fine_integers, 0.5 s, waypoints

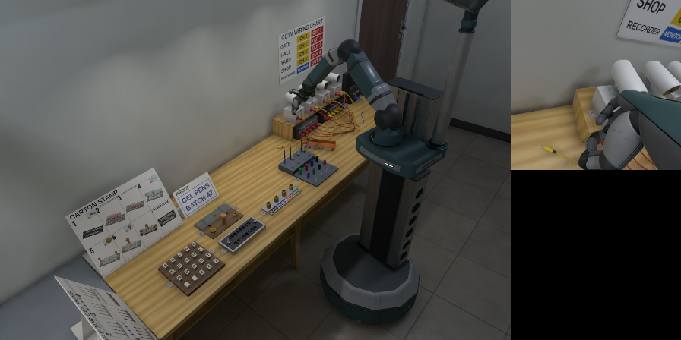R 55 -627 212, 38 -3 -93, -55 -81 -20, 15, tips 17 26 106, 17 68 108, 6 43 74. Base. Camera 1312 837 1243, -45 -67 -59, -81 59 -6
5459,-62748,21218,-28494,9365,-5766,1484,1717,2583,10612,1716,6802,10755,643,4332,7428,0,0,0

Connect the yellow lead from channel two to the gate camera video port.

12014,-65076,4075,-31451,2682,-2796,1483,1719,2519,10603,1718,6860,10766,635,4347,7375,18,-1,-4
